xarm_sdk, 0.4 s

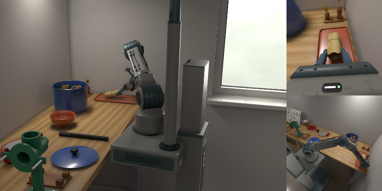R 451 -565 899, 77 8 -64, 10 -100 0, 45. Base. Camera -391 1454 1590, 30 -90 -31, -95 -32 1
arm.set_servo_cartesian([451.2, -564.9, 899.5, -179.6, -50.3, 5.3])
arm.set_gripper_position(345)
base.move(0.0, 0.0, 0.0)

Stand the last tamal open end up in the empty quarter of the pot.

arm.set_servo_cartesian([480.8, -562.6, 949.3, -180.0, -24.3, 6.2])
arm.set_gripper_position(268)
base.move(-0.1, 0.0, 0.0)
